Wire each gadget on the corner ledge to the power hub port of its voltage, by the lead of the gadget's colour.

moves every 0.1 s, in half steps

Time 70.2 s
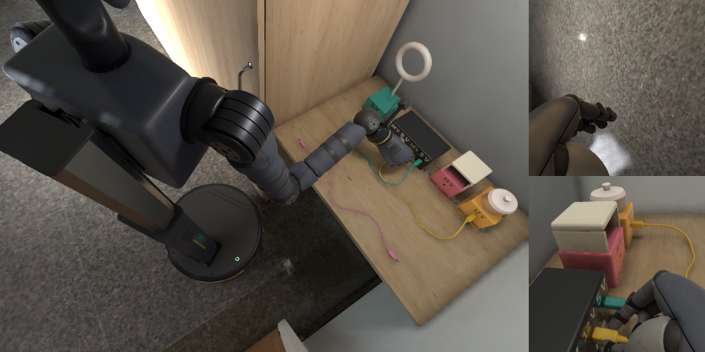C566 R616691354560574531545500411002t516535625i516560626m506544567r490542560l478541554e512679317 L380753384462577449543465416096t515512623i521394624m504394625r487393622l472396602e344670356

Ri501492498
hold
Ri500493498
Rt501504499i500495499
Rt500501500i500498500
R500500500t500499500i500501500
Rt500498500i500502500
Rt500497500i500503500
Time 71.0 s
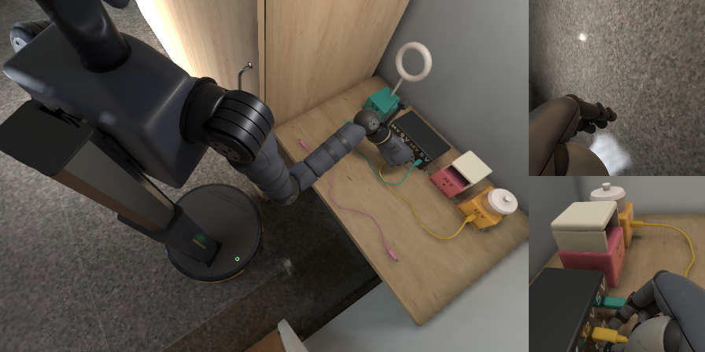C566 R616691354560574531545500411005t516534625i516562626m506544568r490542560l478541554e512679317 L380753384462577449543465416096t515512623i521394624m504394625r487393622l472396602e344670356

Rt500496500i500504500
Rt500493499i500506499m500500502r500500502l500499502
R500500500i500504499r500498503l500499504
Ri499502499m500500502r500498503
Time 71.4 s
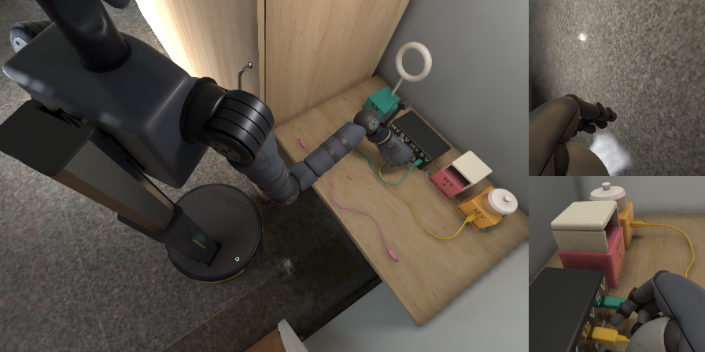C566 R616691354560574531545500411014t515527624i516567625m506544569r490540562l478540557e512679317 L380753384462577449543465416096t515512623i521394624m504394625r487393622l472396602e344670356

Ri499500500m500500502r500499503l501499503
Rm500500502l500500502
Rm500500502r500500502l500500501
R498498500m500500502l500500501
R490488494500502500500m500500502
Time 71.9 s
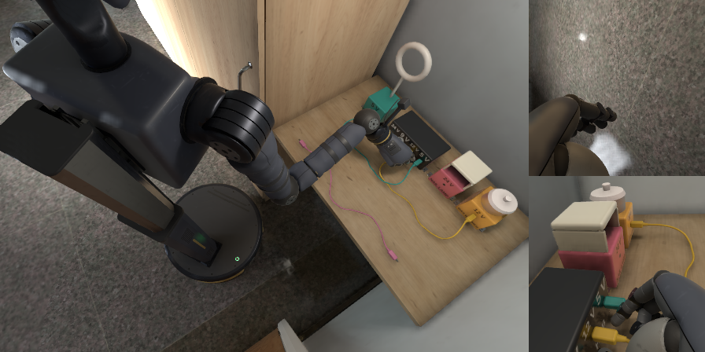C566 R615690354560574530545500411014t515526624i515568626m506544572r490540565l478539559e512679317 L380753384462577449543465416096t515512623i521394624m504394625r487393622l472396602e344670356

R480476486500504500500e494502490
R467468471500510500500m500500501e486504486
R459468451500518500500m500499501e476506487
R456480425500528500500e481504464
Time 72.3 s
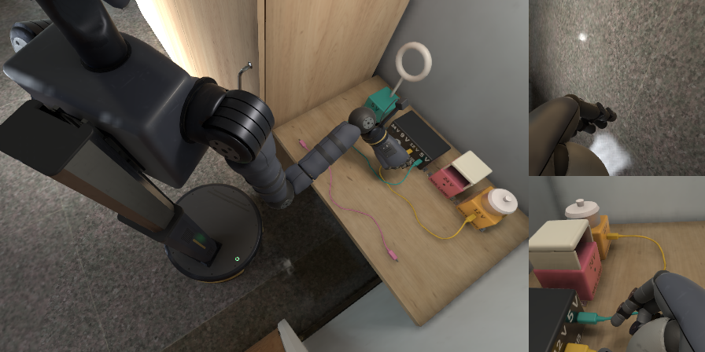C566 R608684345563574524536501407014t515526624i515567626m506543574r490540566l479539560e508680315 L380753384462577449543465416096t515512623i521394624m504394625r487393622l472396602e344670356

R458494407500538498500m500500501e481502454
R460504395500544498500e473504469
R460508391500546500500t499500500e466504481
R460506391498544500500e468504485
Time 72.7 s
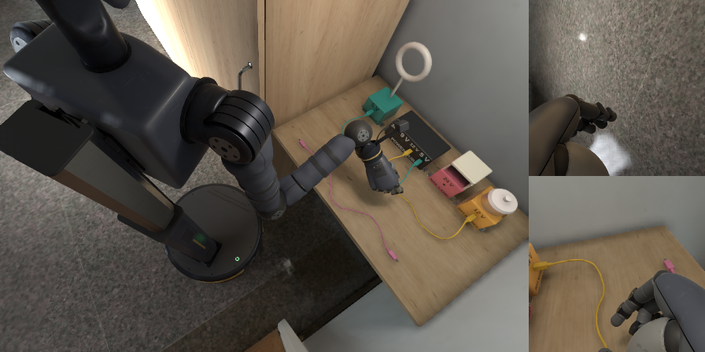C566 R599684321568573503504500400014t515526624i515567626m507544574r490540566l479539560e502681307 L380753384462577449543465416096t515512623i521394624m504394625r487393622l472396602e344670356

R460506391498544498500e472504487
R460506389500546498500e476502489
R462506391500546500500e480502496
R464508393498544500500e484502506
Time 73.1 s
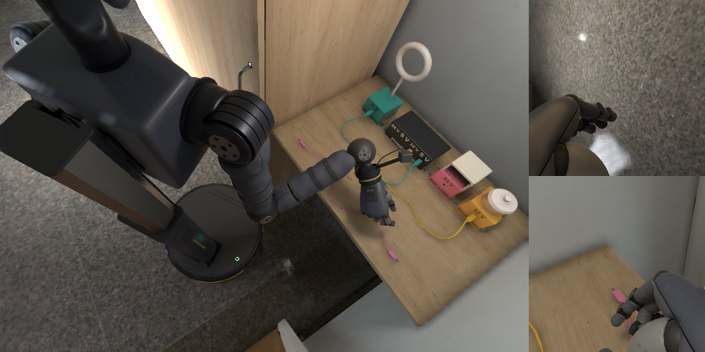C566 R590685296566573480471500404014t515526624i515567626m507544574r490540566l479539560e496681305 L380753384462577449543465416096t515512623i521394624m504394625r487393622l472396602e344670356

R466510401498544500500e490502504
R480520420498538500500
R497532440498532500500
R507536466500522498500
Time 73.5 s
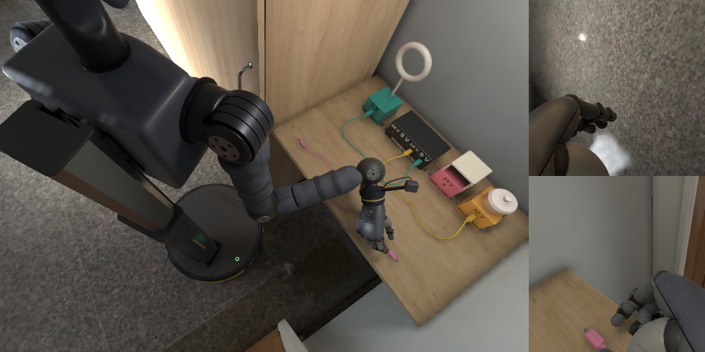C566 R586691279558572463447500415014t515526624i515567626m507544574r490540566l479539560e496681306 L380753384462577449543465416096t515512623i521394624m504394625r487393622l472396602e344670356

R510528486500512498500
R506516496500506500500
hold
hold
hold
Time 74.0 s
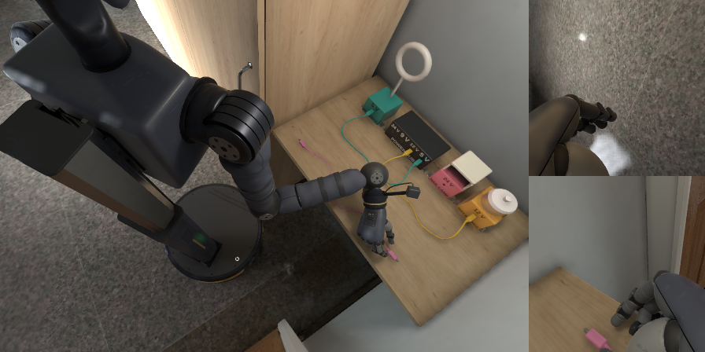C566 R587694278557572461443500418014t515526624i515567626m507544574r490540566l479539560e498681308 L380753384462577449543465416096t515512623i521394624m504394625r487393622l472396602e344670356

R506508494
R512518490
R514520488
R512518490
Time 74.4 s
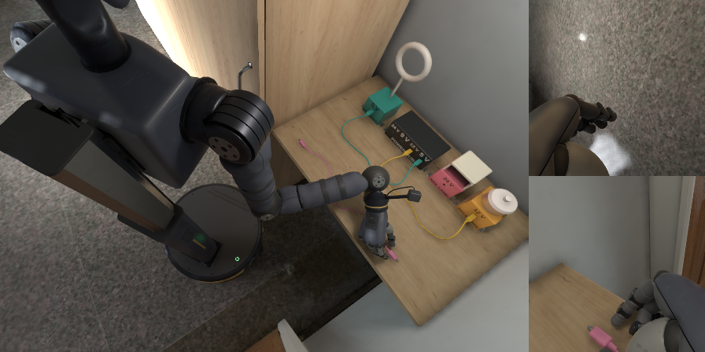C566 R589697276557572461443500418014t515526624i515567626m507544574r490540566l479539560e499681307 L380753384462577449543465416096t515512623i521394624m504394625r487393622l472396602e344670356

R510514492
R510512494
R506508496
hold
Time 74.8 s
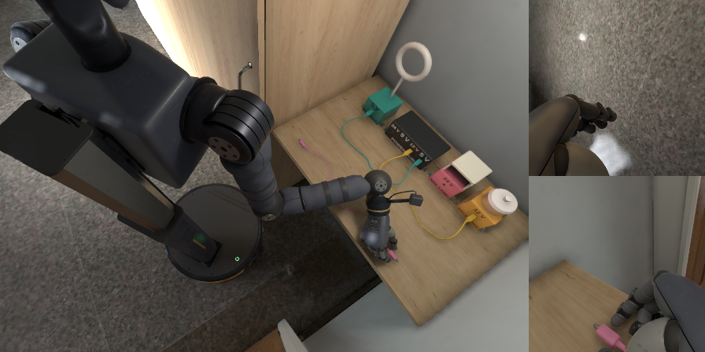C566 R591699275557572461443500418014t515526624i515567626m507544574r490540566l479539560e500681307 L380753384462577449543465416096t515512623i521394624m504394625r487393622l472396602e344670356

hold
Rt500508500i501494500
Rt500510500
R500502500t499505500i500494500
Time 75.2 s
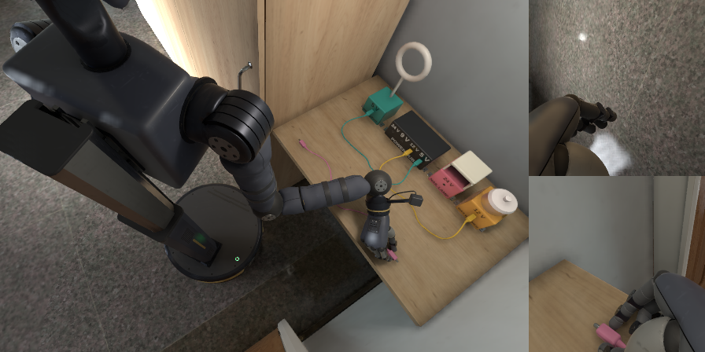C566 R591699275557572461443500418005t516533625i516563626m507544575r490540566l479539560e500681307 L380753384462577449543465416096t515512623i521394624m504394625r487393622l472396602e344670356

R500502500t499504500i500494500
Rt499503499i500495499
Rt501511497i502489496m500500497r500501498l500500498
Rt501517493i503484493r500500497l501500497
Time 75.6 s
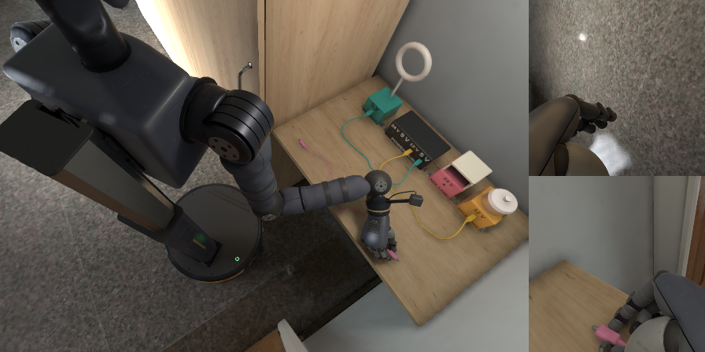C566 R591699275557572461443500418003t516533624i516560626m507544574r490540565l478539559e500681307 L380753384462577449543465416096t515512623i521394624m504394625r487393622l472396602e344670356

Rt501518493i503484493m500500497
Rt501515495i502486495m500500497r500500497l501501497
Rt500509498i501491498m500500497r500500497
Rt500507498i501492498m500500497l500500498
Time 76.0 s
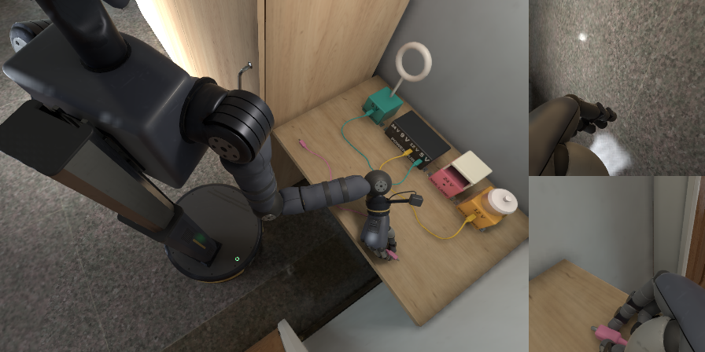C566 R591699275557572461443500418002t516535624i516560626m507544569r491540561l479540555e500681307 L380753384462577449543465416096t515512623i521394624m504394625r487393622l472396602e344670356

Rt500508498i501491497m500500497r499500497l500500498
Rt500510497i501489496m500500497l500500498
Rt500508498i501491497m500500497r500501497l500501498
Rt500510497i501489497m500500497r500501498l500501498
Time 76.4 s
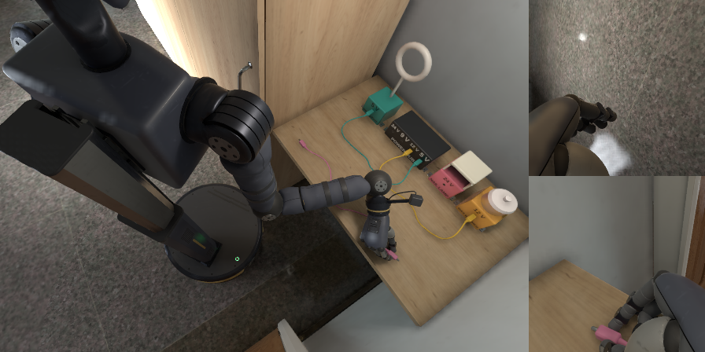C566 R591699275557572461443500418002t516535624i516560625m507544565r490540558l479540553e500681307 L380753384462577449543465416096t515512623i521394624m504394625r487393622l472396602e344670356

Rt501512496i502487496m500500497
Rt501514495i503486495m500501498r500501499l500501499
Rt501516495i503484494r500502499l500501499
Rt502517494i503482493
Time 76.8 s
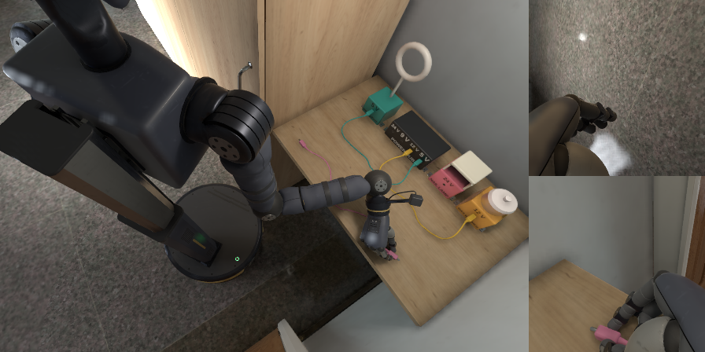C566 R591699275557572461443500418002t516535624i517559626m507545563r490542556l478542551e500681307 L380753384462577449543465416096t515512623i521394624m504394625r487393622l472396602e344670356

Rt501515495i502484494
R500492500500498500500t501517494i502482493e500498490
R500478500500494500500t501515495i502484494
R506464506500484500500t501509497i501490496
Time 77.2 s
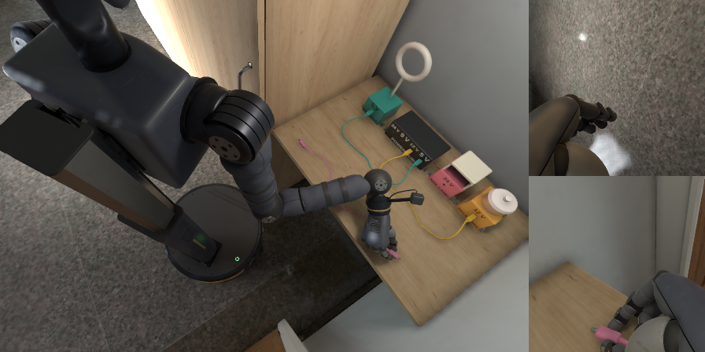C566 R591696275559572463446500416002t515535624i516559626m507545563r490543556l478542551e500681305 L380753384462577449543465416096t515512623i521394624m504394625r487393622l472396602e344670356

R516458518500472500500t502507498i501492497
R529466533500462500500
R541482547498454500500e495496472
R547494557498448500500e497494468
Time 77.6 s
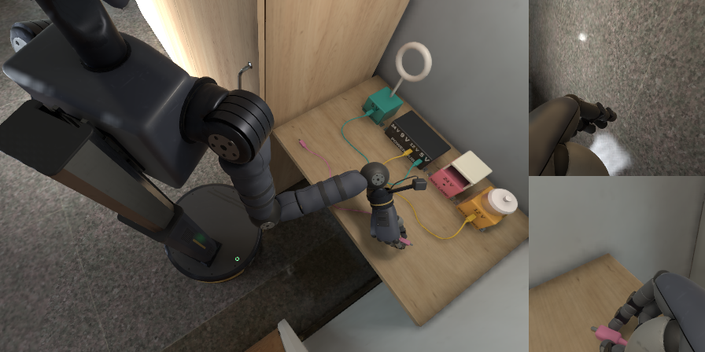C566 R599691284567572482474499403003t516535624i516560625m507545563r490543556l478542551e498680301 L380753384462577449543465416096t515512623i521394624m504394625r487393622l472396602e344670356

R551496559500448500500e501492468
R551496561502448500500t502510497i502489497e507490468
R551498561502446500500t502512496i502487496e511490466
R553498559500446498500t502514496i503485495e517486464
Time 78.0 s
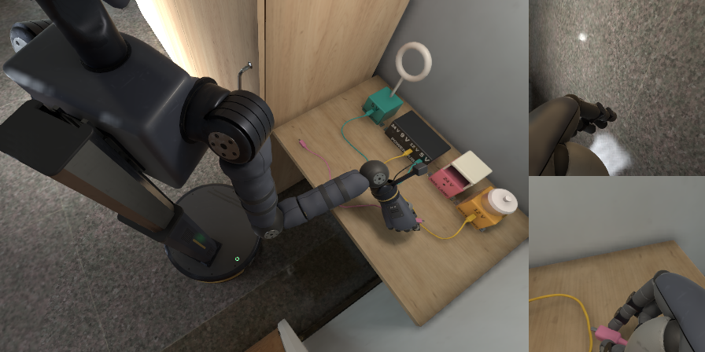C566 R609690297569572506509500400002t516535624i516560625m507545563r490543556l478542551e500678294 L380753384462577449543465416096t515512623i521394624m504394625r487393622l472396602e344670356

R553498559500448498500t502516495i503484494e523482462
R553498559502448500500t502517494i503482493e533478461
R555498559502448500500e541476463
R557500555500454500500e547474469
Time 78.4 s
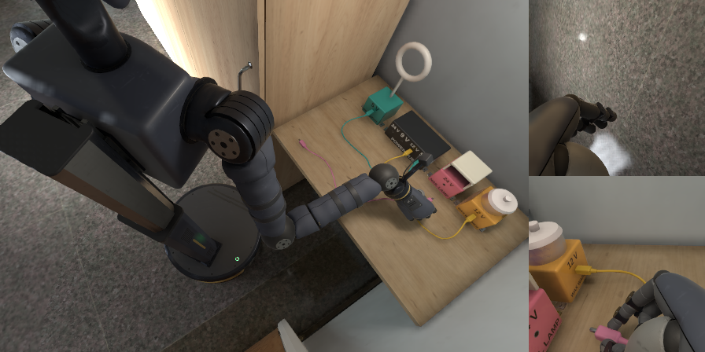C566 R622690313560572535550500414001t516536624i517560626m507545563r490543556l478542551e507674286 L380753384462577449543465416096t515512623i521394624m504394625r487393622l472396602e344670356

R555502547500464500500t503516494e552474481
R549504537500476500500
R539504525502486500500
R524502513502492500500
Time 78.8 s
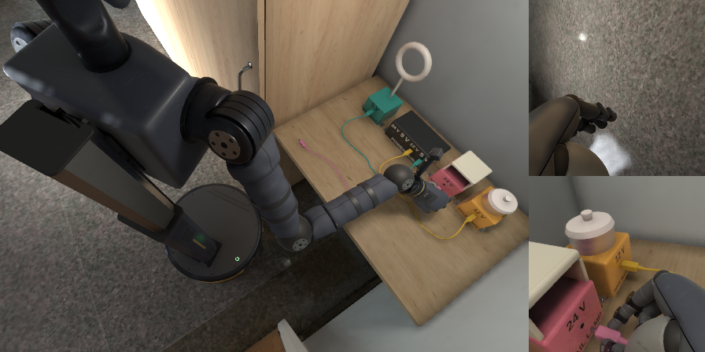C566 R632691320553572544564500423001t516536624i517560626m507545563r490543556l478542551e517670284 L380753384462577449543465416096t515512623i521394624m504394625r487393622l472396602e344670356

R510502504t502513495i501485494
Rt502508498i500490497m500500499
Rt502506498i501492497
Rt502507498
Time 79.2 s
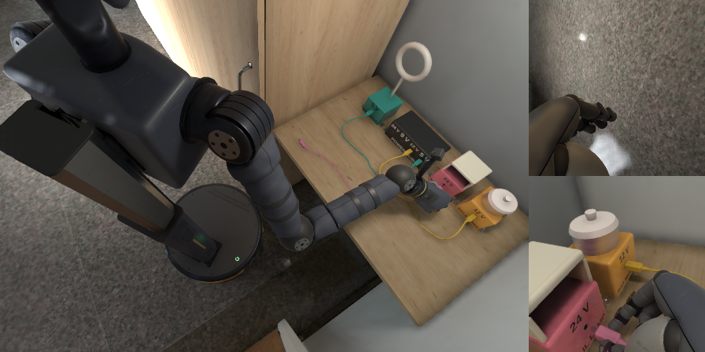C566 R632691320553572545564500423003t517534624i516559625m507545562r490543556l478542551e518669284 L380753384462577449543465416096t515512623i521394624m504394625r487393622l472396602e344670356

hold
Ri501493498m500500501
R500498500498498500500
R504498502496494504500
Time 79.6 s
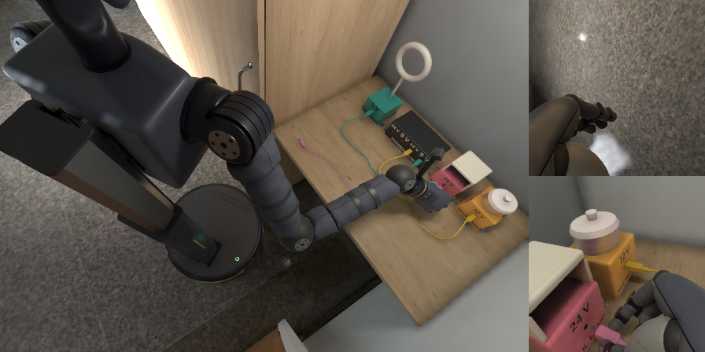C566 R632691320553572545565500424003t517535624i516560625m507545563r490543556l478542551e518669284 L380753384462577449543465416096t515512623i521394624m504394625r487393622l472396602e344670356

R506498504494492506500
R506498504496494504500
R506498504498496502500
R506500504
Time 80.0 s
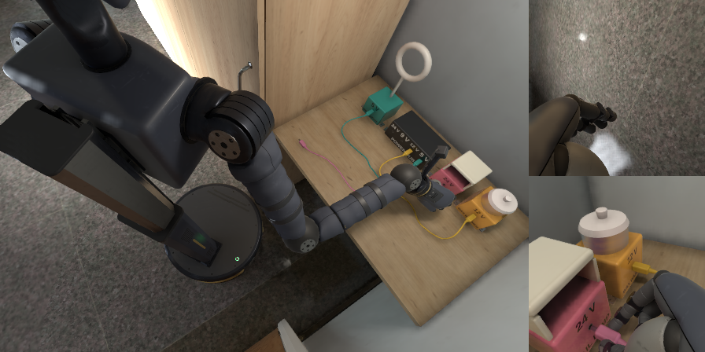C566 R634691322548575545568500427003t517535624i516560625m507545563r490543556l478542551e521667283 L380753384462577449543465416096t515512623i521394624m504394625r487393622l472396602e344670356

hold
R504498502
R506498504
Rt500508498i501491498
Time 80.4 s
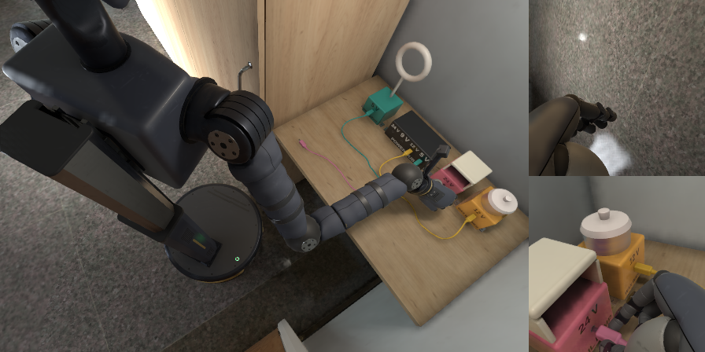C566 R634690322548575545568500427003t516535624i516560625m507545563r490543556l478542551e522667283 L380753384462577449543465416096t515512623i521394624m504394625r487393622l472396602e344670356

Rt501510497i502490497
Rt502512497i502488496
Rt502514496i502486495
Rt503519493i503481492
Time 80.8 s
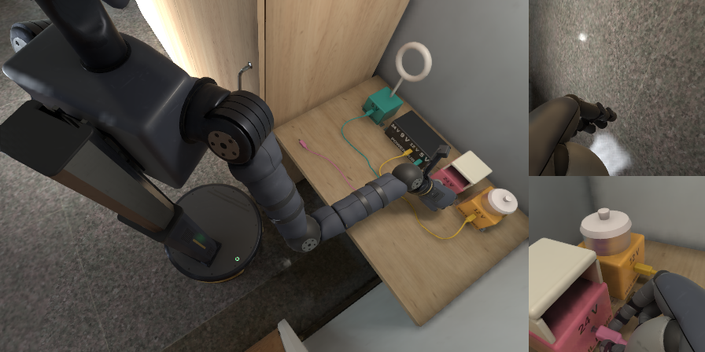C566 R634691322548575545568500427002t516535624i516559625m507545563r490543556l478542551e522667283 L380753384462577449543465416096t515512623i521394624m504394625r487393622l472396602e344670356

R502500504500502500500t503520492i504480492
R504502506
R506502508500502500500
R506500510500504500500i502479491
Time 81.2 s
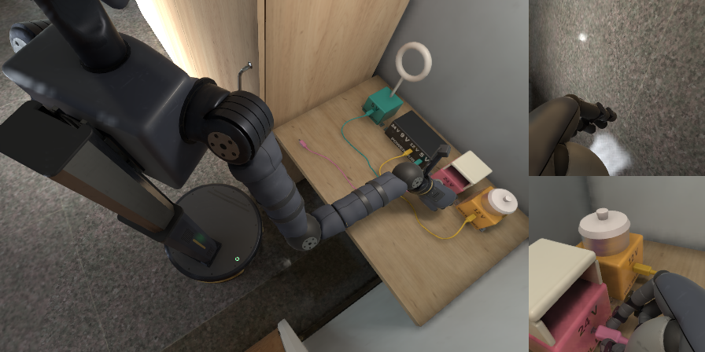C566 R635691322549575544567500425001t516536624i519559626m507545563r490543556l478542551e522667284 L380753384462577449543466416096t515512623i521394624m504394625r487393622l472396602e344670356

R506502512
R506504516500502500500
R506502520t505519493i498477490
R506502520502500500500t506520492i497477489
